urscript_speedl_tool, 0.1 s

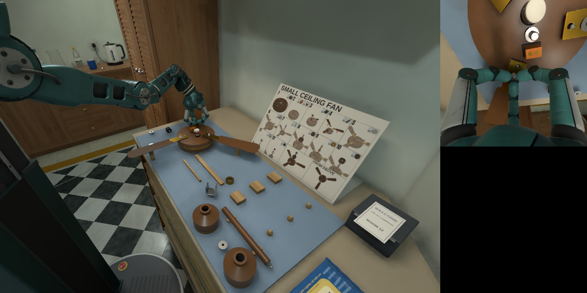R -128 489 882, 0 100 0, -99 0 13, 12, tips 0 -14 136, 13 7 137, -12 7 136. Base. Camera 566, -1 58 81, 100 2 0

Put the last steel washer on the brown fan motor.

speedl(in_tool([0.000, 0.000, 0.000, 0.00, 0.00, 0.00]), a=5)
rq_move(255)
set_thumb([0.000, 0.000, 0.000])
set_index([0.000, 0.000, 0.000])
set_middle([0.000, 0.000, 0.000])
set_base([0.000, 0.000, 0.00])
